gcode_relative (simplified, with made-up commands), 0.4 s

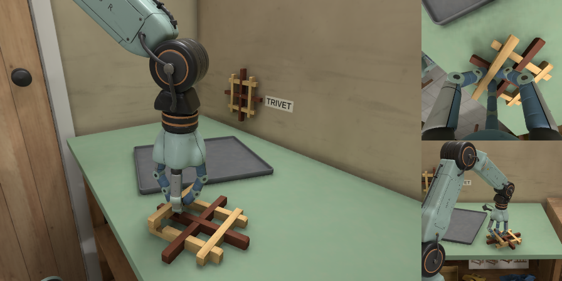R 350 -320 48, 0 9 -100, 34 -94 -9, 17, tips 0 -18 147, 13 8 146, -13 8 146. Camera 127 -696 332, 58 73 -35, 78 -62 0

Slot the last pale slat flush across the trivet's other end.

G91 G1 X0.2 Y-2.3 Z-6.7 A-0.2 B0.7 C0.5 S2.0
